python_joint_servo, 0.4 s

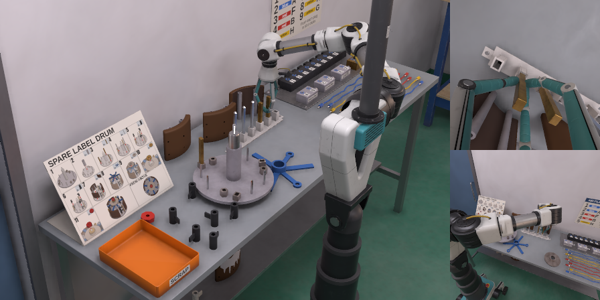R joints 99 52 -118 76 100 -71 -68, 636 -460 82, 0 1 -100, 0 100 1, 5, tips 0 -18 198, 5 2 199, -3 2 199. Torso joints 399. Base. Camera -708 1463 1463, 52 -64 -56, -77 -63 1
arm.servo_j([1.727, 0.909, -2.053, 1.335, 1.753, -1.233, -1.194])
arm.gripper.move(0.005)
arm.move_thumb(0.000, -0.018, 0.198)
arm.move_index(0.005, 0.002, 0.199)
arm.move_middle(-0.003, 0.002, 0.199)
torso.move(0.399)
base.move(0.000, 0.000, 0.000)

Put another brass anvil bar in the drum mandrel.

arm.servo_j([1.834, 0.971, -2.017, 1.452, 1.748, -1.350, -1.177])
arm.gripper.move(0.018)
arm.move_thumb(0.000, -0.001, 0.192)
arm.move_index(-0.018, -0.010, 0.187)
arm.move_middle(0.021, -0.012, 0.187)
